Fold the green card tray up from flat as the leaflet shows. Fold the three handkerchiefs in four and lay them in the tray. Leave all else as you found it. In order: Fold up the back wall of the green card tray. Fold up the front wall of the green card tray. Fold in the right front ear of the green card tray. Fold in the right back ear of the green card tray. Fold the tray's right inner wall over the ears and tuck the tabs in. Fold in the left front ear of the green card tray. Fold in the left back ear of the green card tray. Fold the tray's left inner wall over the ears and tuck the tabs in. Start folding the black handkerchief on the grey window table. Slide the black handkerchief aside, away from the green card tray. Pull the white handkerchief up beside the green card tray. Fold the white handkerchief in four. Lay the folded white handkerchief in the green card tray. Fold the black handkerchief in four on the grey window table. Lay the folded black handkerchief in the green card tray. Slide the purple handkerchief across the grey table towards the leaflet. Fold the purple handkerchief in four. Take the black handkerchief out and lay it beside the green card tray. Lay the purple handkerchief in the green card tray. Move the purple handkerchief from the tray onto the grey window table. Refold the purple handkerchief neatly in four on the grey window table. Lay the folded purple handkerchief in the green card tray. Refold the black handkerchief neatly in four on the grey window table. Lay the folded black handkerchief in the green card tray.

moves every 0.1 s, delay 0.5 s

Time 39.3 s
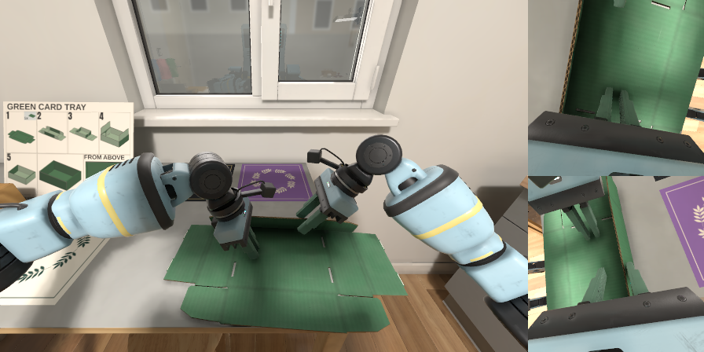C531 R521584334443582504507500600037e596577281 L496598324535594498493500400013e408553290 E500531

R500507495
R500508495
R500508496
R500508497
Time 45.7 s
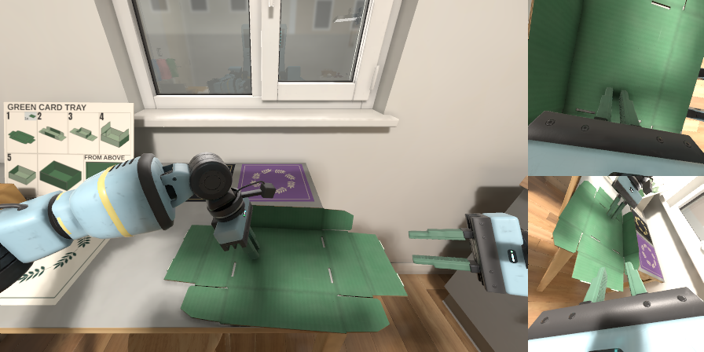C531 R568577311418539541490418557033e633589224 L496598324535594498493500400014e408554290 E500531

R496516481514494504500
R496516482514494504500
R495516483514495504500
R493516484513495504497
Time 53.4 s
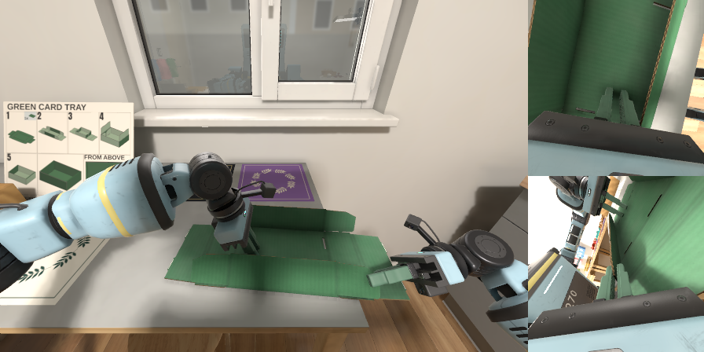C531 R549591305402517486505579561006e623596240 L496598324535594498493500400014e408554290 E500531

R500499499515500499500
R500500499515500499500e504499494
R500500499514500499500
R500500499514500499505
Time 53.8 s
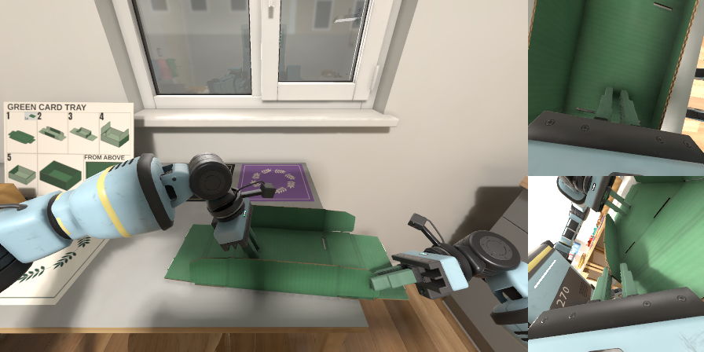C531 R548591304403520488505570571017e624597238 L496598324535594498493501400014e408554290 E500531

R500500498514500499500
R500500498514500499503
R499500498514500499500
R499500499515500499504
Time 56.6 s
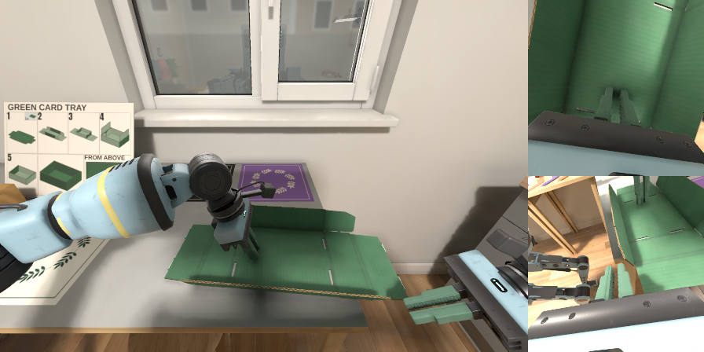C531 R556588289418557506507500600009e637582223 L496598324535594498493501400014e408554290 E500531

R487506502499500487500
R491504502499500491500
R495502502500500495500
hold
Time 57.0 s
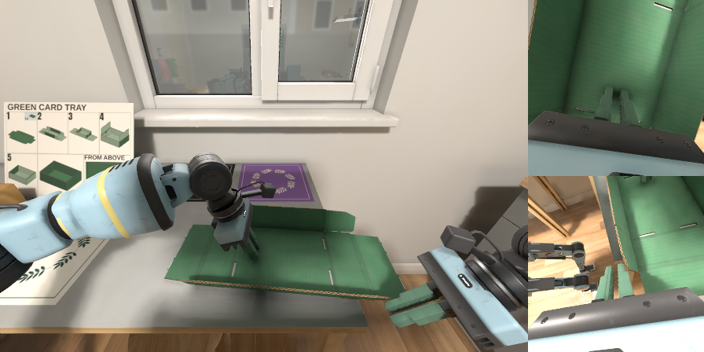C531 R550591289434575505507500600012e635581235 L496598324535594498494500400014e408554290 E500531

hold
hold
R503498504499501501500
R506496507499502501500
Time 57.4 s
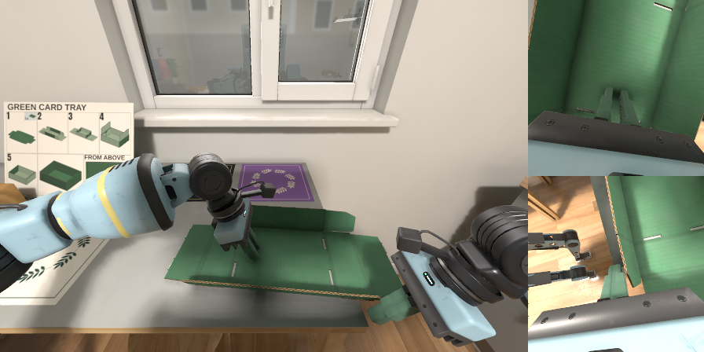C531 R544593290449586504507500600000e628582249 L496598324535594498494500400014e408554290 E500531

R506495511500502500500
R505496514
R504496516
R502496516
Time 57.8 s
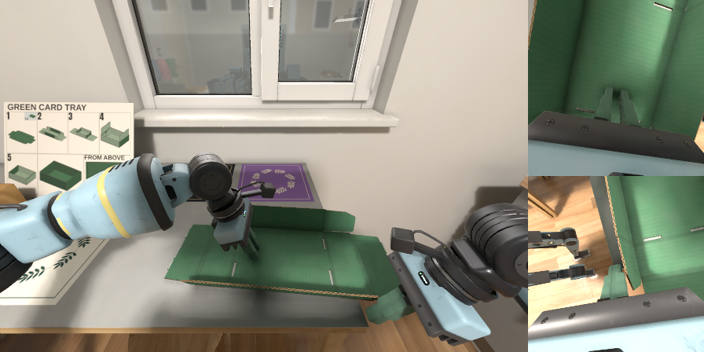C531 R544593290451587504507500600000e627583250 L496598324535594498494501400014e408554290 E500531

R500496516
R499496516
R497496516
R495496515
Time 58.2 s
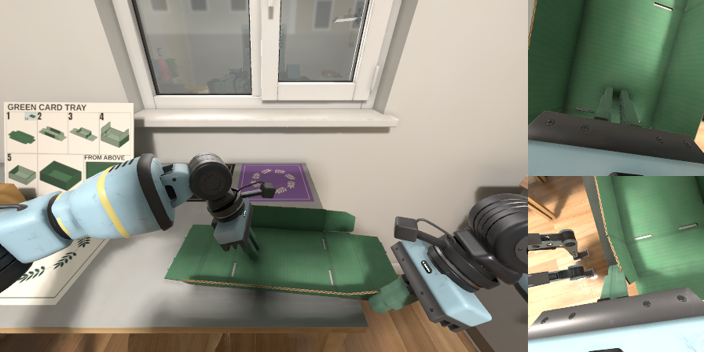C531 R546591294450587505510500600000e627581251 L496598324535594498494501400014e408554290 E500531

R493497514
R491497514
R490497513
R489498512
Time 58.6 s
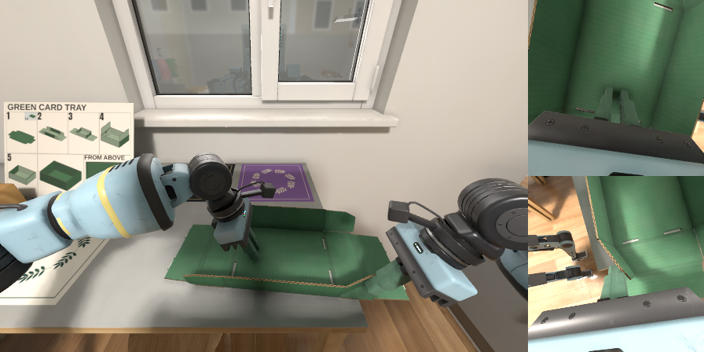C531 R547589300450587505510500600000e625581255 L496598324535594498494501400014e408554290 E500531

R488498510
R486499508
R485498505
R484497502
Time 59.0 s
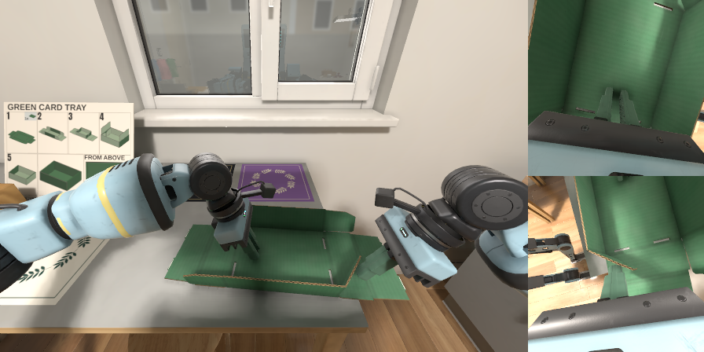C531 R544587306450587505510500600000e620581260 L496598324535594498494501400014e408554290 E500531

R484498501
R484500501
R485502501
R485503499
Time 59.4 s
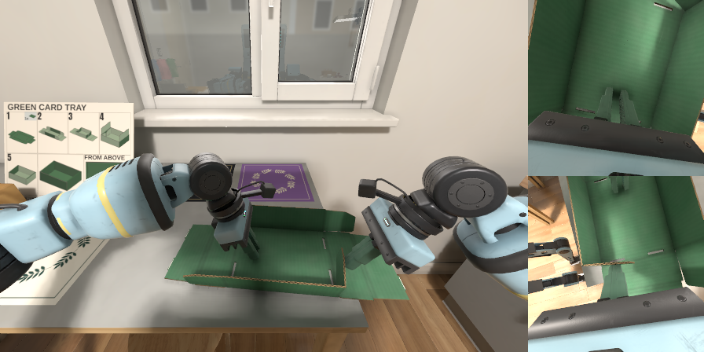C531 R539586310450587505510500600000e615581266 L496598324535594498494501400014e408554290 E500531

R485503497
R487503496
R492502497
hold
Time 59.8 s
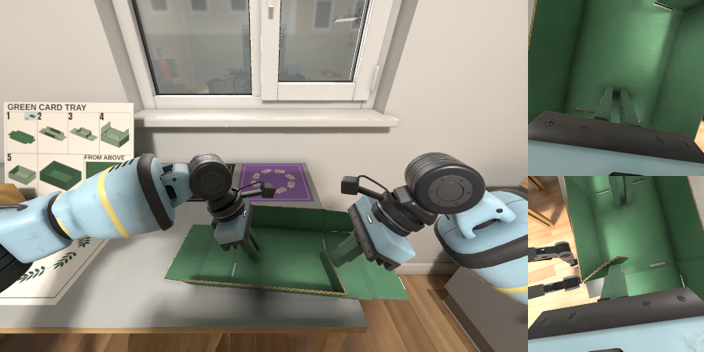C531 R532585310450587505510500600000e611581270 L496598324535594498494501400014e408554290 E500531

hold
hold
R505500503
R512500505
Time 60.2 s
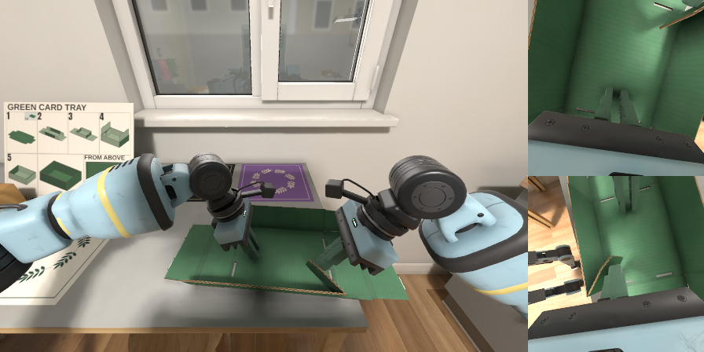C531 R526586309450587505510500600000e607582272 L496598324535594498494501400014e408554290 E500531

R519499506
R524499504
R526500501
R525502497
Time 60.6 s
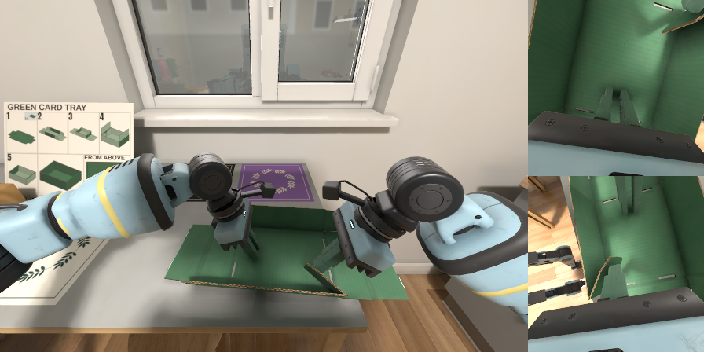C531 R525586308450587505510500600000e607582272 L496598324535594498494501400014e408554290 E500531

R525504497
R525506499
R525507504
R524508509
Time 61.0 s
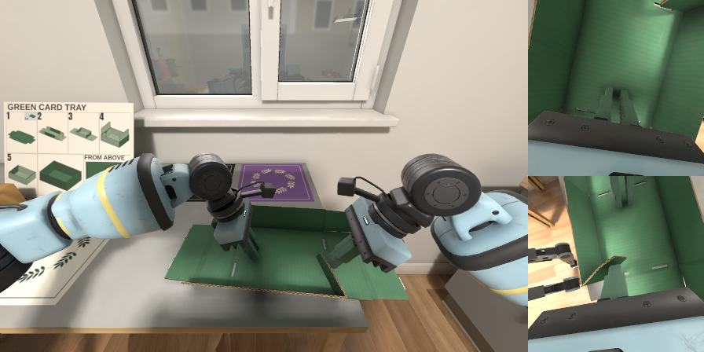C531 R531585310450587505510500600000e611581269 L496598324535594498494501400014e408554290 E500531

R522507513
R520506516
R516504520
R512502524
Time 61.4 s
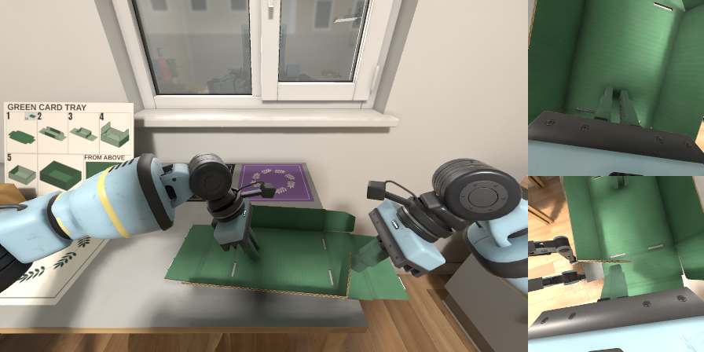C531 R543587308450586505510500600000e619581262 L496598324535594498494501400014e408554290 E500531

R510502526
R509502526
R510502526500500499500
R510502526
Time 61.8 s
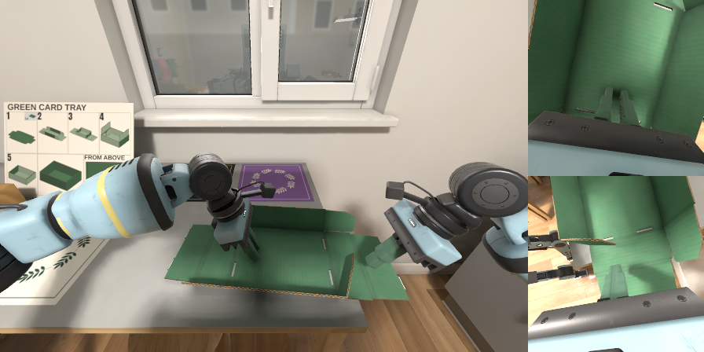C531 R552589312450586505510500600000e623580258 L496598324535594498494501400014e408554290 E500531

R510501526
R508501527
R505502528
R502503527
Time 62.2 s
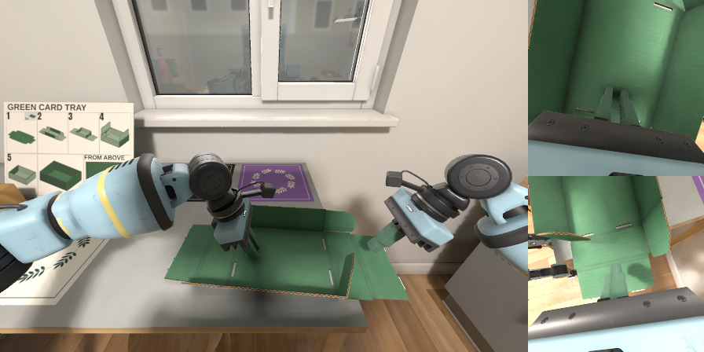C531 R558590322450586505510500600000e620579262 L496598324535594498494501400014e408554290 E500531

R499503527
R495503525
R489502522
R483502518
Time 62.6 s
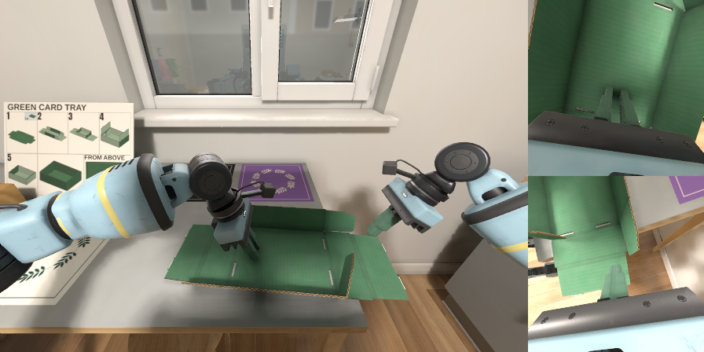C531 R562590334450587505510500600000e616577268 L496598324535594498494501400014e408554290 E500531

R478504511
R476505505
R480505501
R486504500
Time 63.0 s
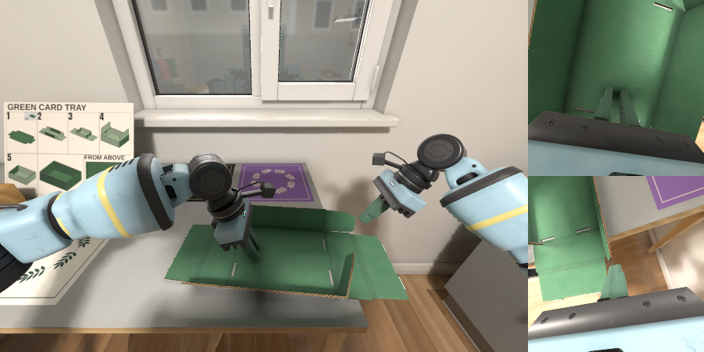C531 R562591346450586505509500600000e609574275 L496598324535594498494501400014e408554290 E500531

R492503500
hold
hold
hold
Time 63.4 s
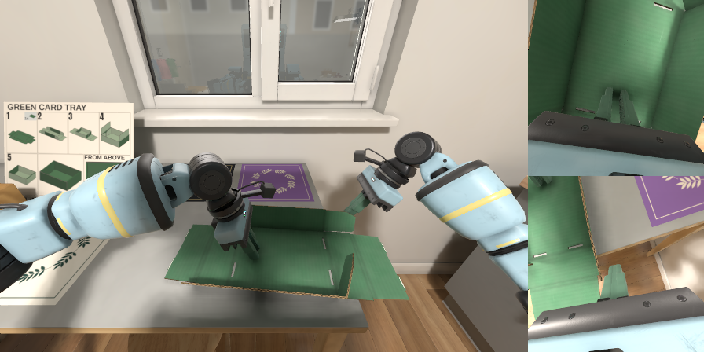C531 R555591350450587505510500600000e602573280 L496598324535594498494501400014e408554290 E500531

R502499495
R503497488
R503497486e512502493
R502497487e512501493
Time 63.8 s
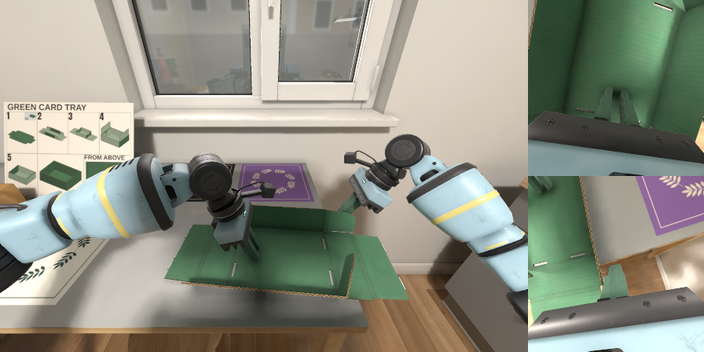C531 R549592350450587505510500600000e600574280 L496598324535594498494501400014e408554290 E500531

R501498488
R499499488
R498499488
R496498488
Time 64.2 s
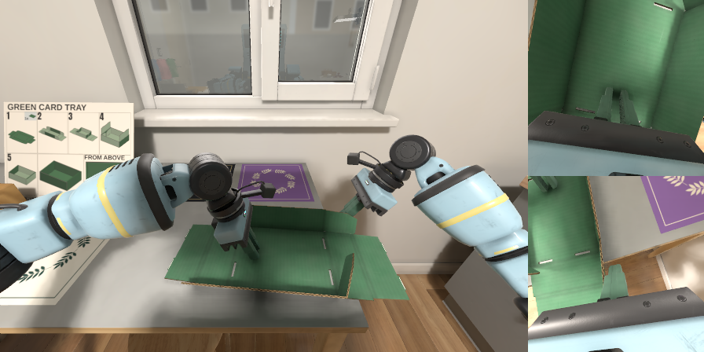C531 R550591347450587505510499600000e602575278 L496598324535594498494501400014e408554290 E500531

R495498489
R493499490
R492499490
R491499491
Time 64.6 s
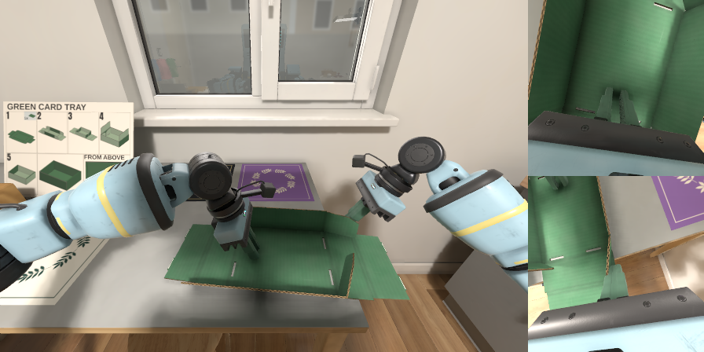C531 R550590341450587505510500600000e607576275 L496598324535594498494500400014e408553290 E500531

R490499492
R489500493
R488500495
R488500495
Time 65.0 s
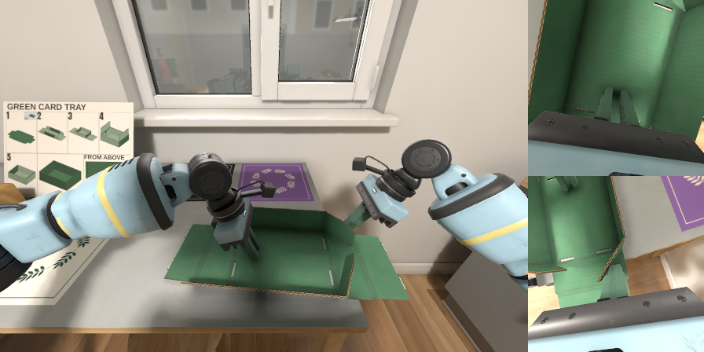C531 R548589336450587505510499600000e608577273 L496598324535594498494500400014e408553290 E500531

R487501495
R486501495
R485501497
R484501499
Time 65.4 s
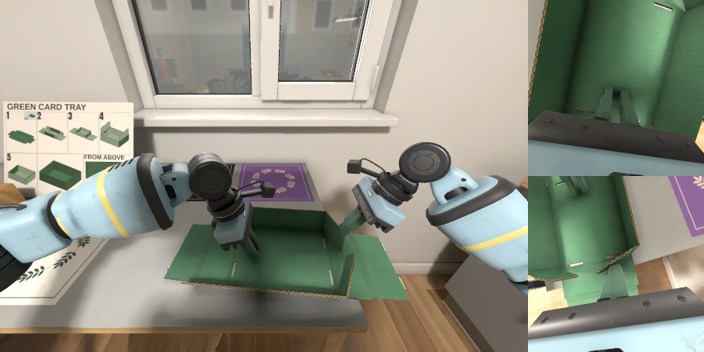C531 R543589332450587505510500600000e608578273 L496598324535594498494501400014e408553290 E500531

R483501501
R483502502
R483503504
R484503505
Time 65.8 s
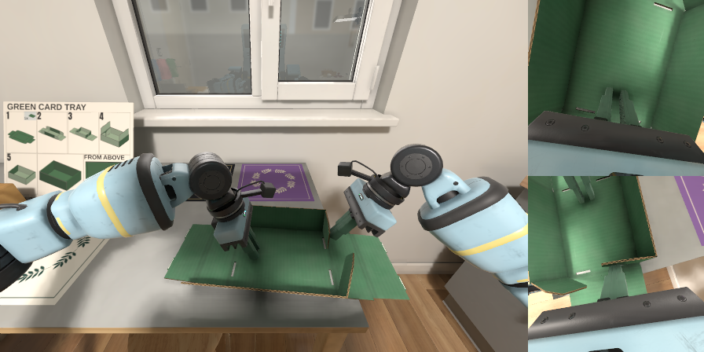C531 R538589329450587505510500600000e606579274 L496598324535594498494501400014e408553290 E500531

R490502504
R497501502
R503500499
R507500495
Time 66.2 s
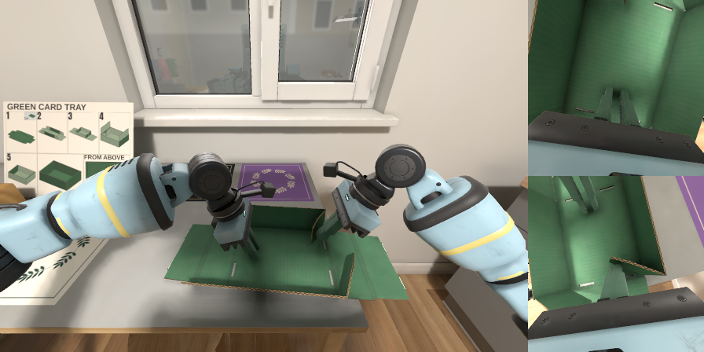C531 R531589329451587505510500600000e602580276 L496598324535594498494501400014e408553290 E500531

R513500494
R517500494
R520500496
R520500498
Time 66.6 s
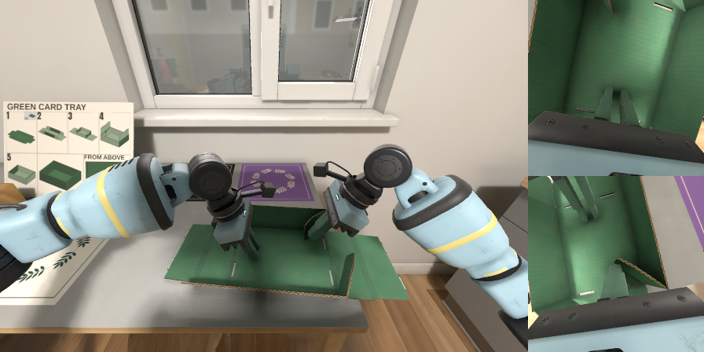C531 R527589330450587505510500600000e599580278 L496598324535594498494501400014e408554290 E500531

R521501501
R522503503
R526505502
R531506500
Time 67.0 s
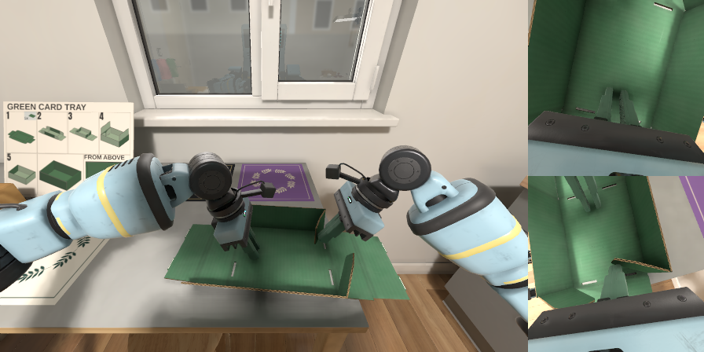C531 R532589327450587505510500600000e604580275 L496598324535594498494501400014e408553290 E500531

R533502498
R529497497
R517496498
R506499500
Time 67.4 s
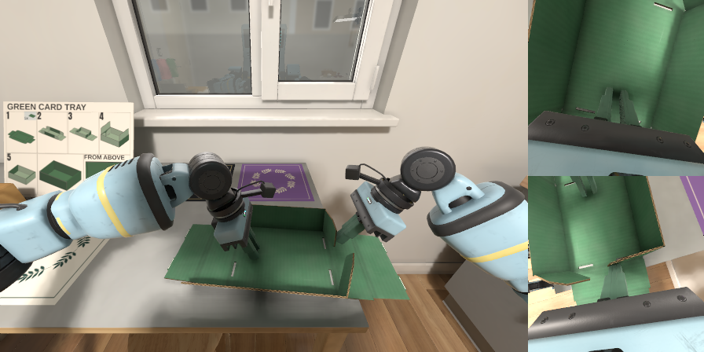C531 R541589327450587505510500600000e609580271 L496598324535594498494501400014e408553290 E500531

hold
hold
R503501501498502502510 L500509500500500501503
R506501500496505503507 L500505499500500501506
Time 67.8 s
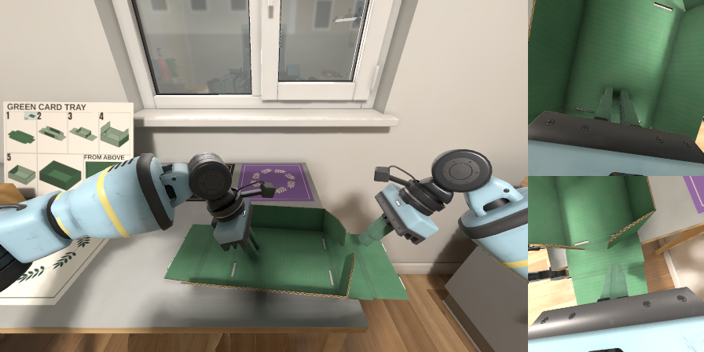C531 R555589326450587505510500600000e616579265 L496598324535594498494501400014e408553290 E500531

R510502498494508504500 L500500498499501501500
R512501496492510506500 L501494496499501501504
R514500495491511507500 L502488497500501500500
R515500495491511507504e512499486 L502485497500501500503
R514501496492511507500 L501486497500501500500
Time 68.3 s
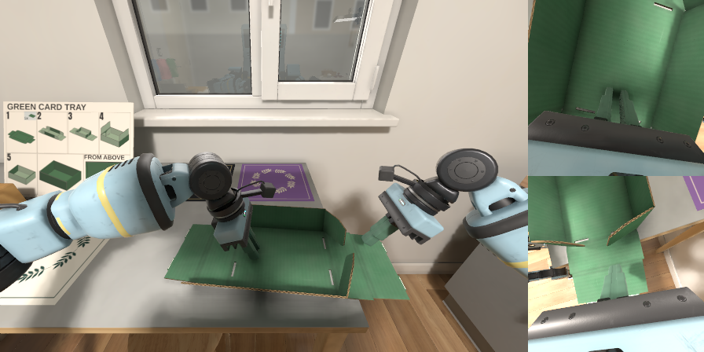C531 R556589325449586505511501599002e618579264 L496598324535594498494501400015e408553290 E500531

R514501496492511507500 L501486497500501500505
R514501496491510507500 L501487496500501500500
R514500496491511507503 L502487495500501500510
R514501496492511506500 L502487495
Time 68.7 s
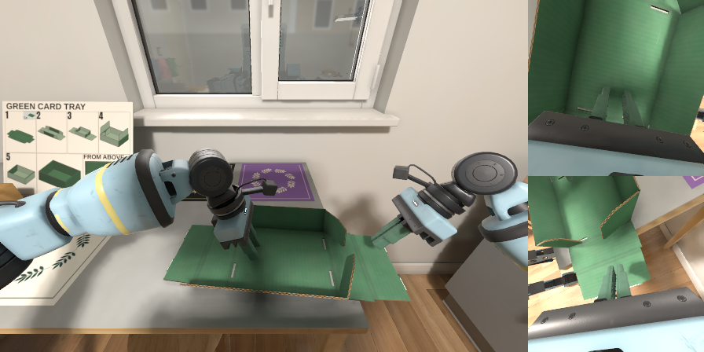C531 R561589324443582503524513596004e621580260 L496595323534594497493500400023e409552290 E500531

R514501496492511506500 L501487494499500500510
R514500497491511507500 L501488493498500500500
R514500497491510507500 L501490492498500500509e498492499
R514502497492510507500 L501491490
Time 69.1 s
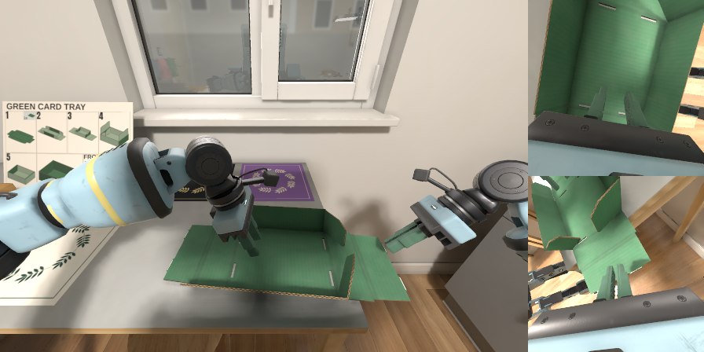C531 R568589322435576503536528589006e625580254 L497589321534594497491500400031e409549290 E500531

R511504496492510506504 L500493490499500500504
R507507497490509506500 L500495489
R502509498489508507500 L500496488500500500504
R500511498488507507500 L500498487
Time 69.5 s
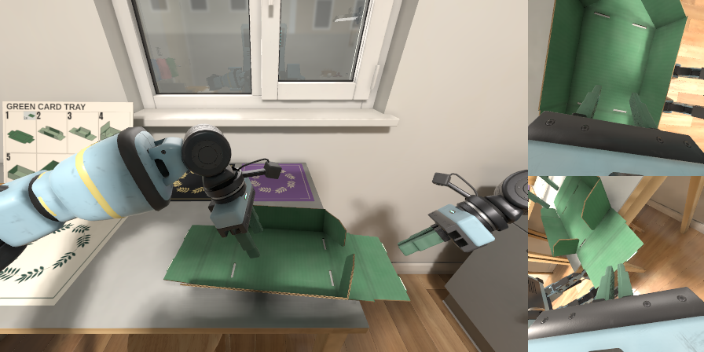C531 R574589320428570505547543577008e629580248 L497584319534594496491499400051e409547290 E500531

R500512497488507507500 L499499486500500500503
R500512498488507507500 L499500486
R499512498489507507504 L499501487499500500504
R499512498489507507500 L499503488
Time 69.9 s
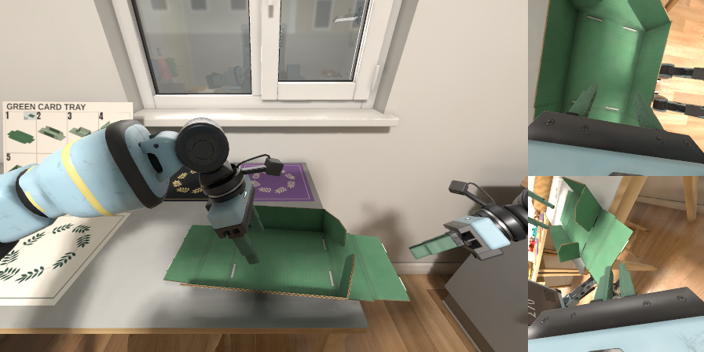C531 R578590319423564507552556565012e631581243 L497581315534594494491498400064e408545290 E500531

R500512498488507507500 L499505490
R500512498488507507500 L500507492
R500512499489507507500 L500509495
R500512499489507507500 L499511497
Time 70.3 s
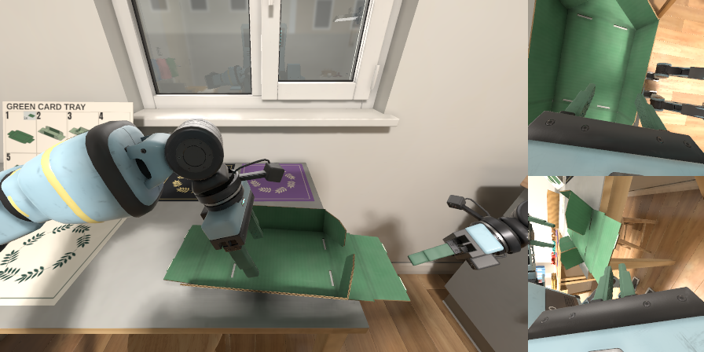C531 R579596318417555505551573545012e631583241 L497580309534594495491498400071e406544289 E500531

R500512498488507507504 L499513499
R499511499488507506500 L500514499
R496510499489507506500 L500514500e498504499
R489509500493505505500 L500515500
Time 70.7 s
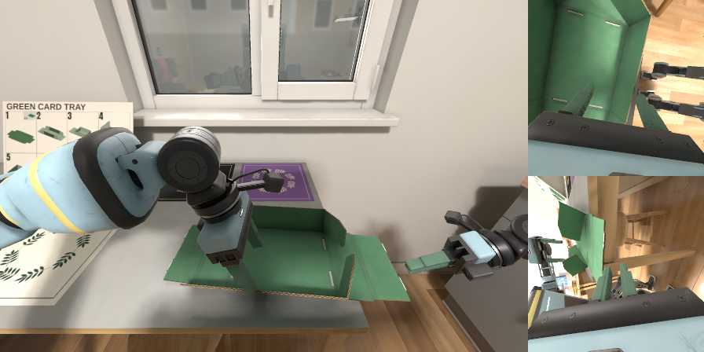C531 R578600317412548505547584529016e630586238 L497581305534594494491497400075e404546288 E500531

R481507501496503503500e497505500 L500514500
R474504502 L500514500
R470503503 L499514501
R473502502 L500512500
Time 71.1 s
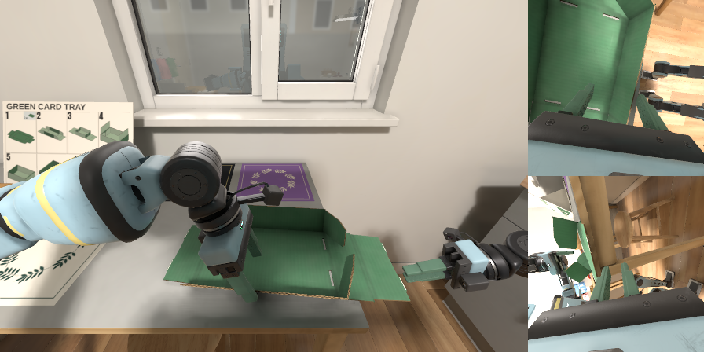C531 R578606317408538507539592506020e630589236 L497587303534594494491497400075e404549288 E500531

R481501502 L500508500
R491500501 L500504500
R497500500
hold
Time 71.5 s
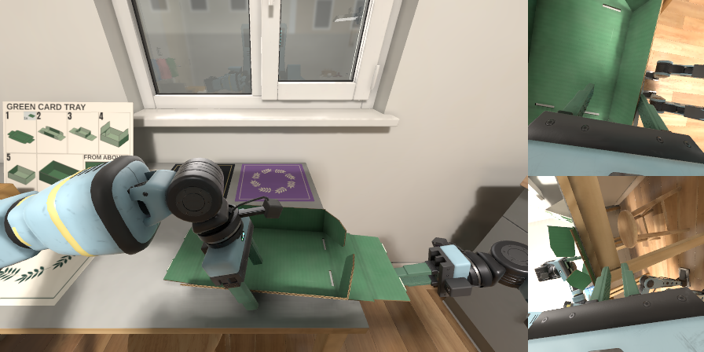C531 R571609317406534509534594497020e628592235 L497593303534594494491497400075e403551288 E500531

hold
hold
hold
R501499499
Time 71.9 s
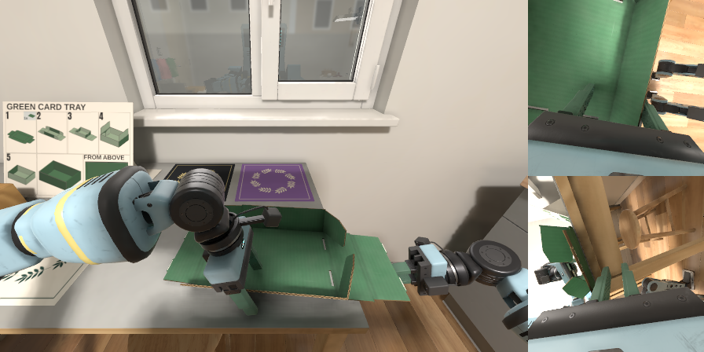C531 R562609318406534509534594497020e626594237 L496597303535594494491497400075e403553287 E500531

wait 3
L500502500
L500504500
L500507500
L500508500
L500509500500500501500
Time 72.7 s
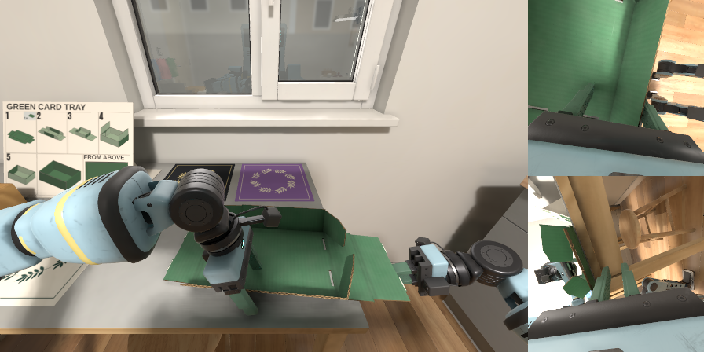C531 R562609318406534509534594497020e626594237 L496597303535594494491497400075e403553287 E500531

L500509500
hold
L500509500
hold
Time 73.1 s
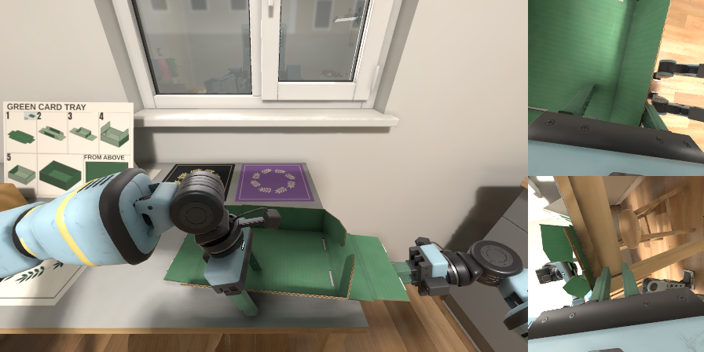C531 R562609318406534509534594497020e626594237 L496598304535594495491498400075e403554287 E500531

hold
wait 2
R498496500
R496492500
R498489500
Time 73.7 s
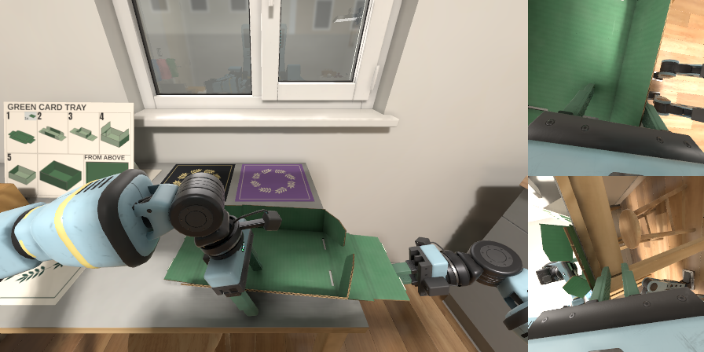C531 R562609318406534509534594497020e626594237 L497598304535594497491500400074e403554287 E500531

R502488501
R503488501
R503488501500500500504
R502488501
R501488501500500500503
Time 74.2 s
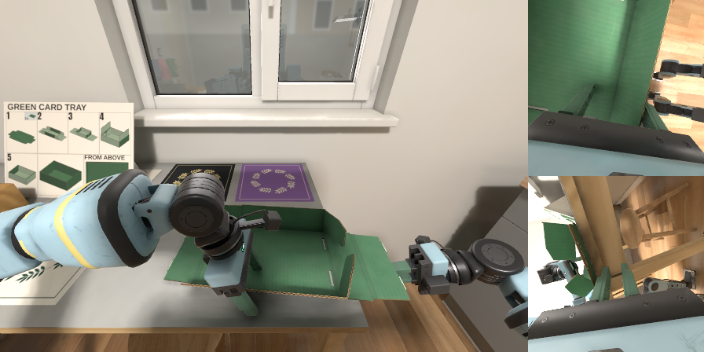C531 R561607318406534509534594497020e626594237 L497598304535594497491500400074e403554287 E500531

R500488501
R499488501500500500503
R499489501
R498489501500500500503
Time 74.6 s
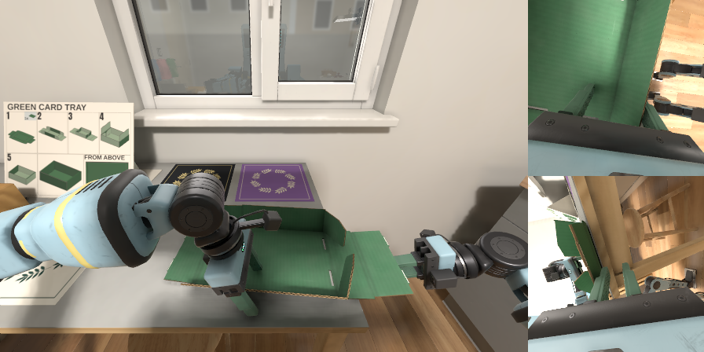C531 R562601318407534509534594497024e628592237 L497598304535594497491500400074e403554287 E500531

R497489502
R496488502500500501503
R496489502
R495489501500500500504
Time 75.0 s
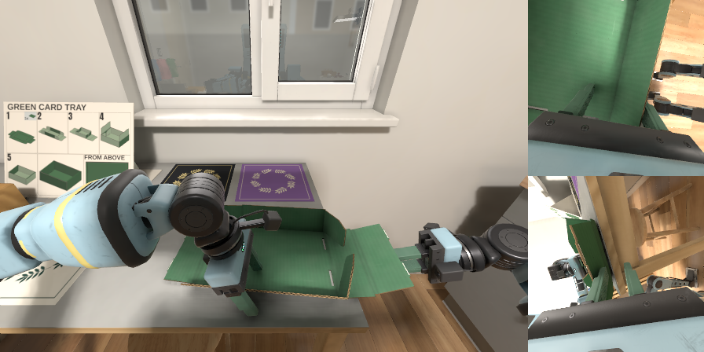C531 R562596318407534509534594497029e629590238 L497598304535594497491500400074e403554287 E500531

R494489502
R493490502500500500503
R492491502
R491491502500500501503e500496505 L500509499
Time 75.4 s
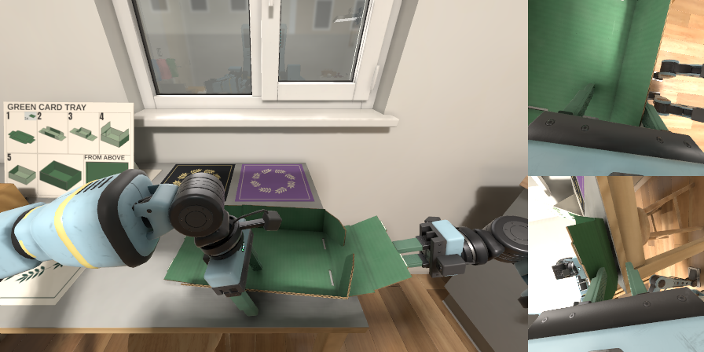C531 R561592318407534509534594497035e629589239 L497598304535594497491500400074e403554287 E500531

R490491502
R491492502500500500503
R490493502
R489493502500500501503
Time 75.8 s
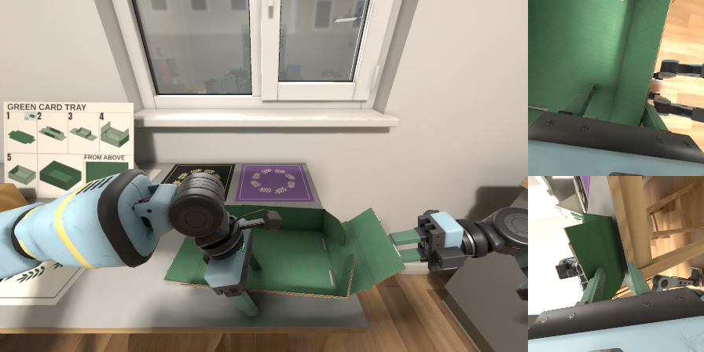C531 R558587318407535509535594497041e629588241 L497598304535594497491500400075e403554287 E500531

R488494502
R488495502
R493498501
hold
